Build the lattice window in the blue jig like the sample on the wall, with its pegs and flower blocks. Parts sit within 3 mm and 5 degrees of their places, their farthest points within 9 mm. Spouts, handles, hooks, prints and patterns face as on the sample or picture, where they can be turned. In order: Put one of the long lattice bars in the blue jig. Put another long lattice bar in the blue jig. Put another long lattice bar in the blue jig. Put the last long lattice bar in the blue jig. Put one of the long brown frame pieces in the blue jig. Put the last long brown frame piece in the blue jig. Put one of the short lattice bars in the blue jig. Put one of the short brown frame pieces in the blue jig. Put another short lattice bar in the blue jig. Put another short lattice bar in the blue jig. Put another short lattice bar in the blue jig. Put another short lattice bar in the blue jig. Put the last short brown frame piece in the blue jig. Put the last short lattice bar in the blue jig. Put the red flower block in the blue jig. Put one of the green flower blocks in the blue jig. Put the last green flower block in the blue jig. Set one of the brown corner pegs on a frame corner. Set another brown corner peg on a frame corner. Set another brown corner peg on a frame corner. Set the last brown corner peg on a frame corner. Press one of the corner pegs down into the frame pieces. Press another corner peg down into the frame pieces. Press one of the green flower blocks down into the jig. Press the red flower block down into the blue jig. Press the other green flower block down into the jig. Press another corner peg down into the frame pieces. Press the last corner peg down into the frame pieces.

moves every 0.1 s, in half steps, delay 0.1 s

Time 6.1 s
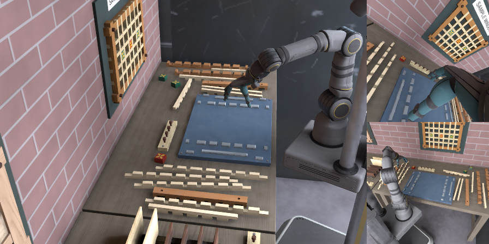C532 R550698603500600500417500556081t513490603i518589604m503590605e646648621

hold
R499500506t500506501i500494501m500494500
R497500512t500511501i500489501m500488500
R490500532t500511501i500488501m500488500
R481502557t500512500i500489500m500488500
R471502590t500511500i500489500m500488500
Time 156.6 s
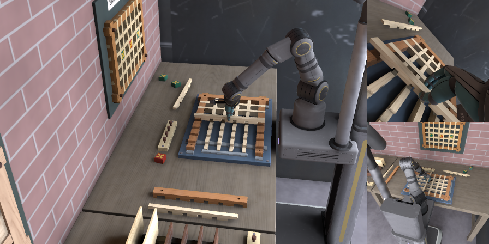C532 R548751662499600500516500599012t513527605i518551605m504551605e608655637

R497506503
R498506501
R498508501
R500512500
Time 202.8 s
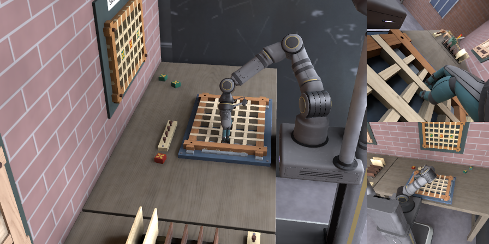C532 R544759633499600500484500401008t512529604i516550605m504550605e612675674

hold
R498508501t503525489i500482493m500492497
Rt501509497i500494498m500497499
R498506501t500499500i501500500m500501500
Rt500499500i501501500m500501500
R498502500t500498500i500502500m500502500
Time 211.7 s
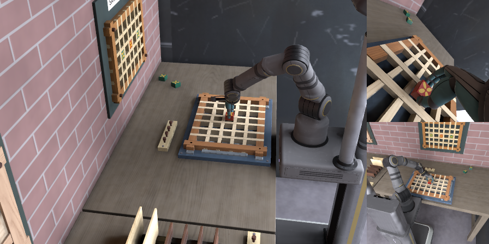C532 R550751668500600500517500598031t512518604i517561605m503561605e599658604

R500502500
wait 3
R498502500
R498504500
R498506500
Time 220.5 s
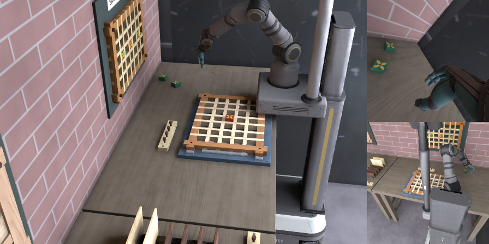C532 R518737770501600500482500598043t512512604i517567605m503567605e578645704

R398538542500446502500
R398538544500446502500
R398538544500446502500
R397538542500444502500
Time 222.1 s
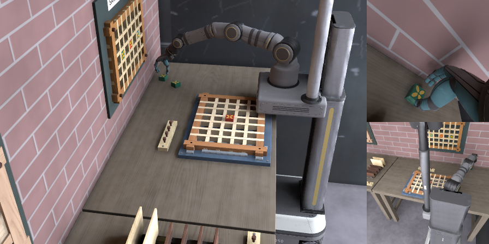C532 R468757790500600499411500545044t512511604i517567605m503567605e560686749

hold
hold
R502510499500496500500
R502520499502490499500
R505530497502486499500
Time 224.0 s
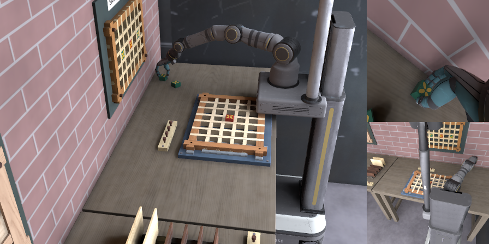C532 R468761789500600500407500537031t512517604i517560605m503560605e561688751

R500438500
R500450500
R500470500
hold
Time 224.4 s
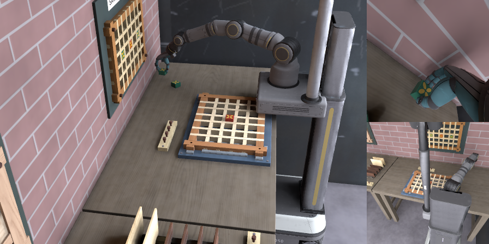C532 R468753789500600501407500537031t512517604i518560605m503560605e562683751

hold
hold
hold
B499501500
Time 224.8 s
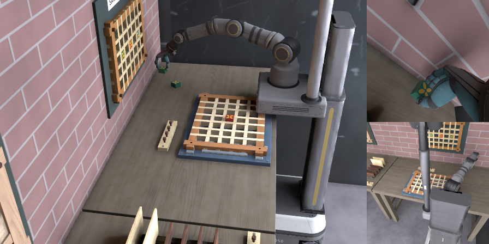C532 R468751789500600500407500537031t512517604i518560605m503560605e562682751

B494506500
B485516500
B475528501
R503498495 B467537501
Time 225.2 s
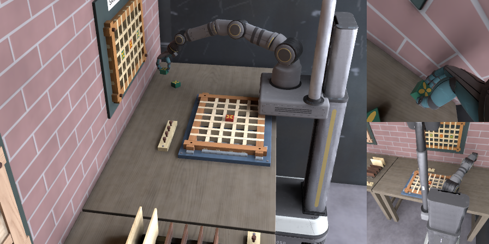C532 R473751782500600500407500537031t512517604i518560605m503560605e566682743

B463541501
B462541500
B465538500
B471532500
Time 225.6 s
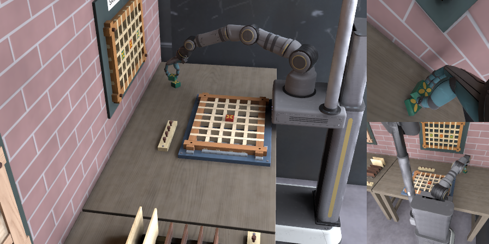C532 R486751762500600501407500537031t512516604i518560605m503560605e579682724

B480523501
B490511501
hold
hold
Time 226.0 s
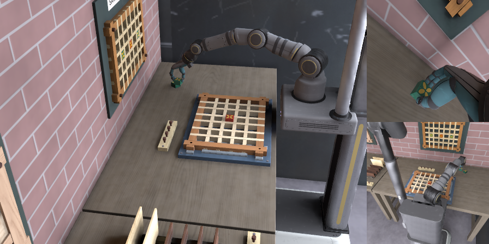C532 R490751754500600501407500537031t512516604i518560605m503560605e583682716

hold
hold
hold
R503494497500502500500
R508486492500506500500
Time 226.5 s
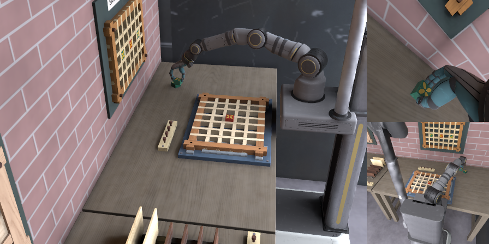C532 R490751755500600500407500537031t512516604i518560605m503560605e583681717

R522478477500514500500
R539474460500524500500
R559480445500536500500
R574488434500544500500
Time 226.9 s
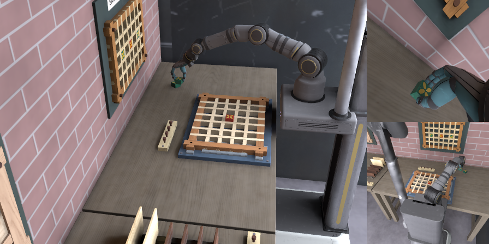C532 R493748751500600500410500544031t512517604i518560605m503560605e585670711

R584496430500548500500
R587498427500552500500
R587498427500552500500
R585496425500554500500
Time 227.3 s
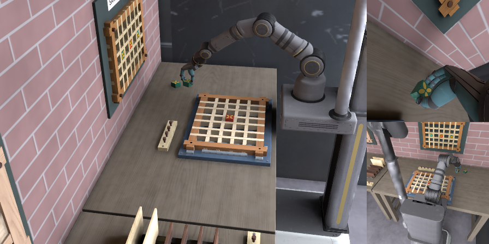C532 R506747739500600500424500566031t512516604i518560605m503560605e586657692

R585498425500554500500
R585498425500552500500
R586498423500552500500
R586498423500552498500
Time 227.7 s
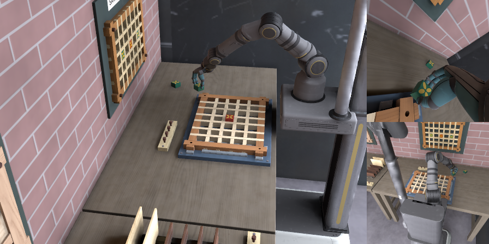C532 R519747728500600500446500584031t512516604i518560605m503560605e590653673

R584500422500552498500
R584500422500552498500
R584502422500552498500
R584502422500552498500t504526493m501491497
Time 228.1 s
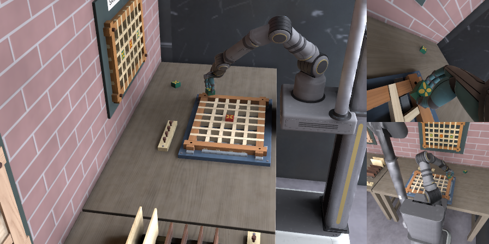C532 R533747716500600499471500596031t512517604i518560605m503560605e597651659

R584502420500552498500
R582504422500550498500
R576514428500546498500
R565522438500540498500
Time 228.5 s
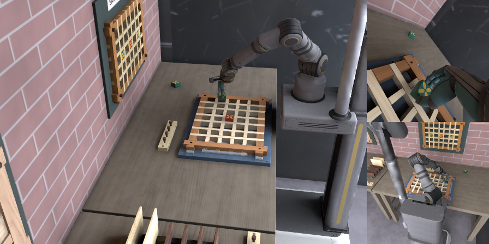C532 R546747704499600499499501600031t514517605i518560605m504560605e605651650

R549524455500530498500
R530520470500520498500
R516514485t501525492m500492497
hold
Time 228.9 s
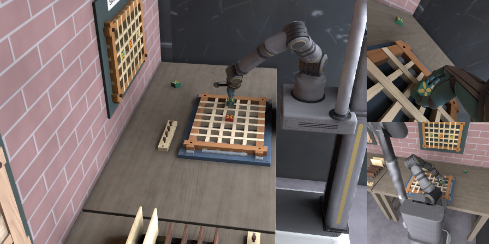C532 R554750697500600500515500599031t514517605i518560605m504560605e607652646

hold
hold
hold
R500502500
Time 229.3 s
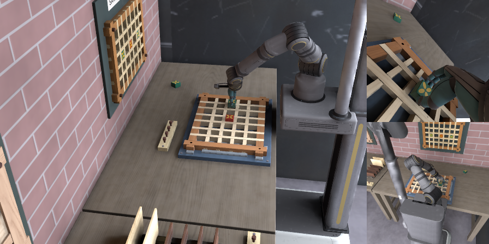C532 R554751696500600500516500599031t513517604i518560605m504560605e607652646

R500506498
R500508498500498500500
hold
R500508500
R500508502
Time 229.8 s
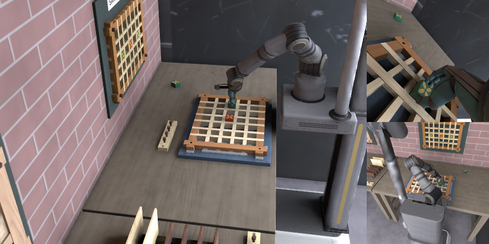C532 R555752696500600500516500599031t513517604i518560605m504560605e607653646

R500510502
R500512502
R500514500
R500514500
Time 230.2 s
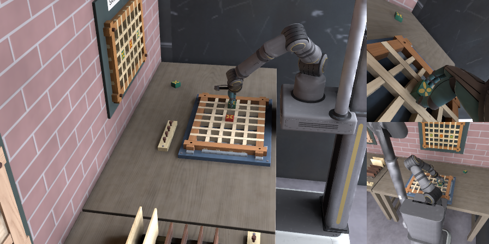C532 R554753696500600500515500599031t513517604i518560605m504560605e606654646

R500514500
R500514500
hold
hold
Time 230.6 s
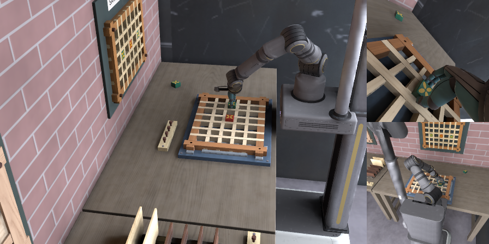C532 R554754696500600500515500599030t513517604i518560605m504560605e605654645

hold
hold
R500500500
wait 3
R500502500t502521494i499486496m500492498
Rt501509498i499494499m500497499
R500504500t500499500i500501500m500501500
Rt500499500m500501500
Rt500498500i500502500m500502500
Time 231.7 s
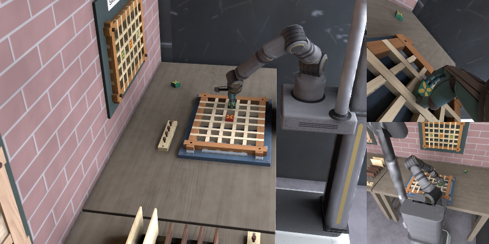C532 R554755696500600500515500599033t513516604i518562605m504562605e605655645

Rt500498500i500502500m500502500
Rt500495500i500504500m500504500
Rt500496500i500504500m500505500
Rm500503500
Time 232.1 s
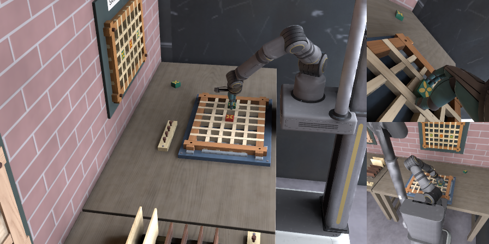C532 R554755696500600500515500599041t513512604i518565605m504566605e605655645

Rt500499500
hold
Rt500501500
hold
hold
R500500502
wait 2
R500494500
R500486500
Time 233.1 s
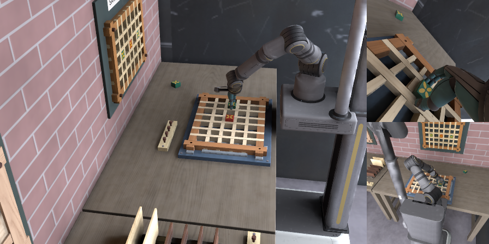C532 R554755696500600500515500599043t513512604i518567605m504567605e605655645

R499470504
R496456507500498500500m500499500
R484456521500494500500
R468466537501488502500i500499500
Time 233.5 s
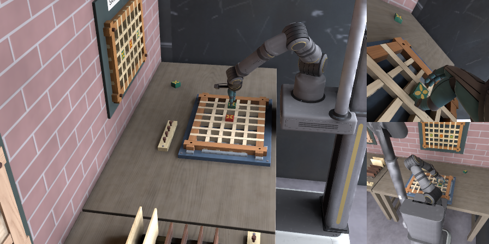C532 R554749697500600500514500599042t513512604i518567605m504567605e607651647

R448482559503480503500
R431492577505472505500
R420498589507468506500
R416500596507466506500
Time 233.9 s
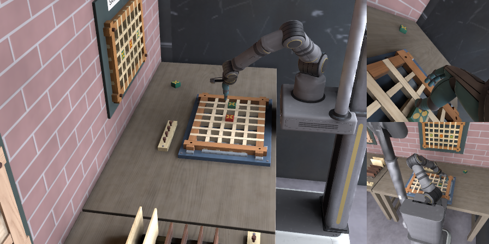C532 R544746707498600502502498600042t513512604i518566605m504566605e602652651

R413500600507464506500
R412502602506464508500
R410502603506464508500
R410502603506464510500
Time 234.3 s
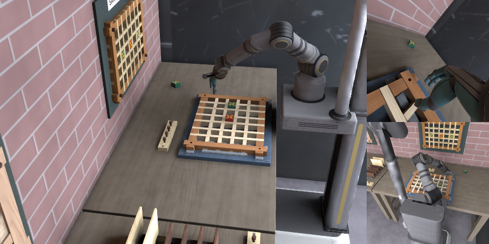C532 R532746721495600504485495599042t513512604i518566605m504566605e595655657

R410502603506464510500
R412500604504464509500
R412502602504464509500
R412502604503462511500
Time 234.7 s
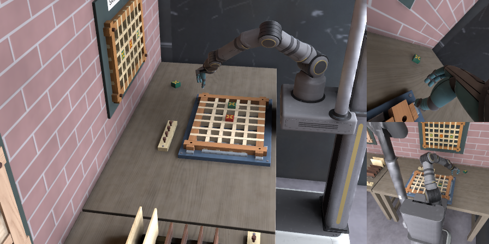C532 R516747738490599505465492593042t513512604i518566605m504566605e585659673

R410512603503462511500
R410522603503464511500
R410538601501464511500
R413550600501464511500
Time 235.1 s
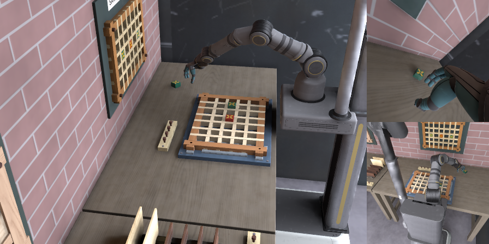C532 R503749752485599504449489585042t513512604i518566605m504566605e581664687

R421550593501468511500
R431540584499472510500
R451524564500480508500
R470510544
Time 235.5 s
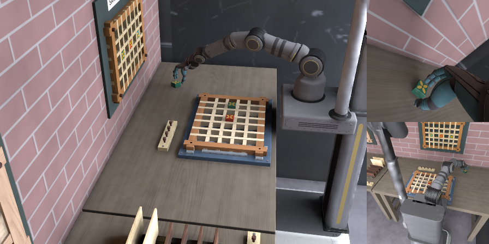C532 R490756765481598502435486575042t513512604i518566605m504566605e580680708

R485504525501494504500
hold
R497502503500498502500
hold
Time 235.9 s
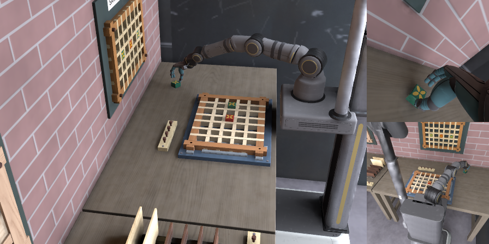C532 R487757769478598501433484573042t513512604i518566605m504566605e581689715

hold
hold
R498512500
R498524500500502500500
R498536500
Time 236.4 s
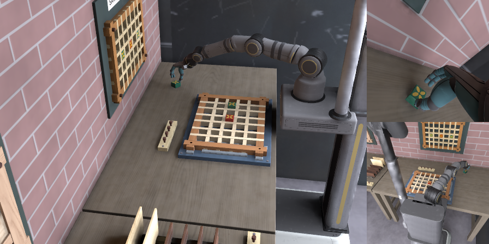C532 R487757769478598501433484572042t513512604i518566605m504566605e581689715

R498540501t500503500i500497500m500497500
R498534501t500505500i500495500m500495500
R500524502i500495500
Rt500504500i500495500m500495500
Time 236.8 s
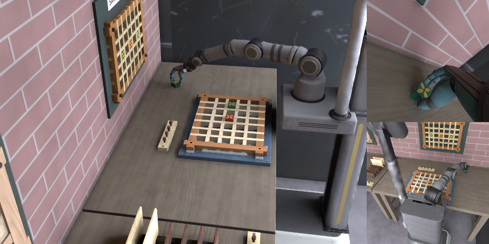C532 R487763770478598501433485573036t513514604i518563605m504563605e580696715

Rt500499500i500499500m500495500
R500504500t500505499i500496499m500499499
Rt501515498i499491498m500497499
Rt502524494i499486496m500495498
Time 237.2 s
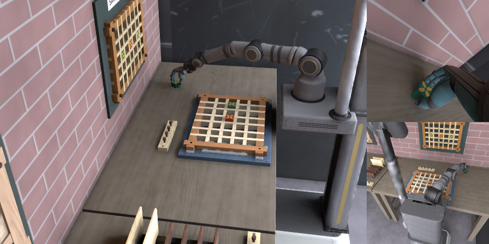C532 R487764770478598501434484573034t513515604i518561605m504561605e580697715

Rt502525493i499485496m500493498
R500500500t502525493i500483496m500491498
R500492500
R500480498t501524493
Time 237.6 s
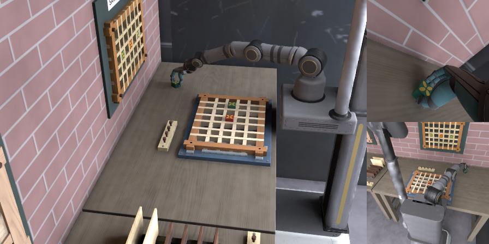C532 R487764770478598501434485573031t513517604i518561605m503561605e580697715

R502456492500494502500
R505432481500488500500
R514414462500478500500
R522410439500468500500
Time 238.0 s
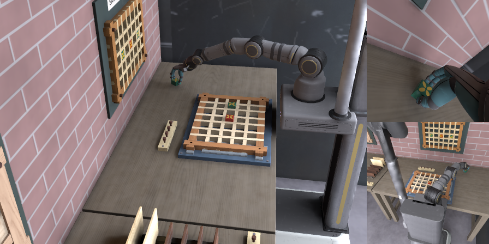C532 R487757768478597500431484571031t512517604i518560605m503561605e582685715

R528424421500460500500
R531444409500452498500
R531466403500448498500
R531482401500448498500
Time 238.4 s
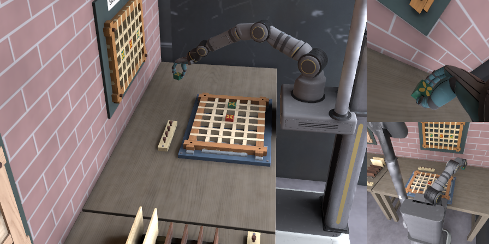C532 R491746756478598496418484555031t512517604i518560605m503561605e590669718

R539492396500446500500
R546496392500448500500t503525493
R553498390500446500500
R555498390500448500500
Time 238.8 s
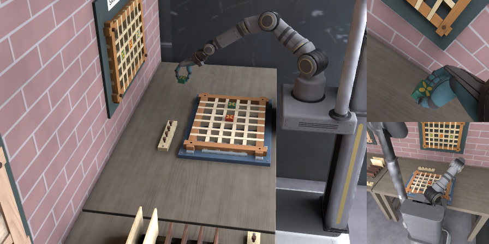C532 R498744740481598491406484530031t512517604i518560605m503561605e599663724

R555500390500446500500
R554500392500448500500
R552500391498448500500
R550500393498448500500
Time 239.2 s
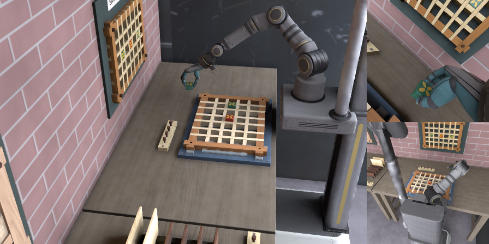C532 R506744725484598487401484506031t512517604i518560605m503561605e606662729

R547500394500448500500
R547500394500448500500
R547500396500448498500e521532530
R545500396500448498500e514534526
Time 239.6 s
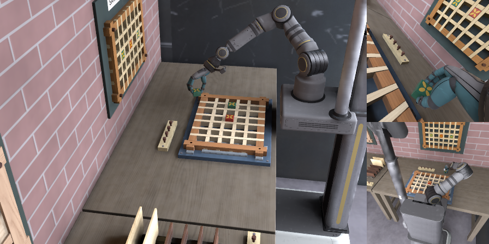C532 R514744708488598483404485478031t512517604i518560605m503561605e612664734

R544500398500448500500e507534522
R544502398500448500500t504525492
R545502396500448500500
R543502395500448500500
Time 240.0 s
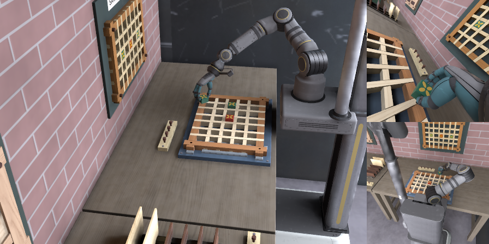C532 R522744692493598481414485452031t513517604i518560605m503561605e613668737

R543500395498448500500
R543500395498448500500
R543500397500448500500
R545502396500448498500
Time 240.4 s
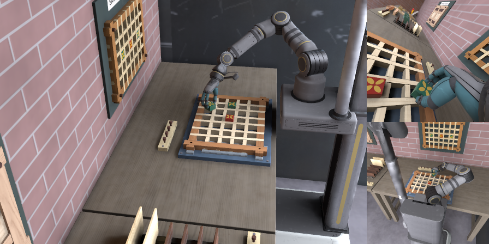C532 R530744673500598480433485427031t514517604i518560606m503560605e609674737

R545502396500450500500
R545504396500450500500
R544510398500450500500
R542518399500450500500t502524493
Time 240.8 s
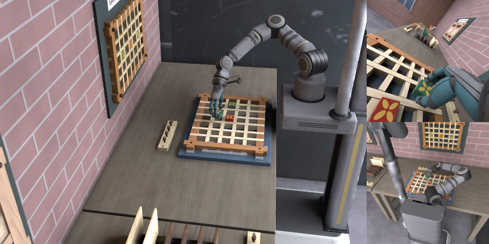C532 R537744657505598481456486412031t514517604i518560606m503560605e601677734

R538534406500454500500
R533544418500460500500
R525542440500470500500
R518530463500480500500
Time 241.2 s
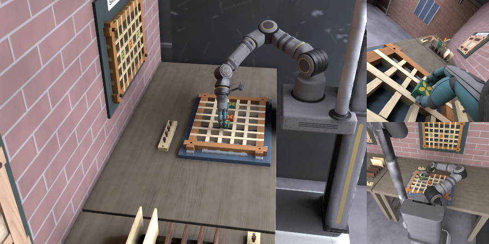C532 R543749643510598483479486403031t514517604i518560606m503560605e593682729

R509518482
hold
hold
hold
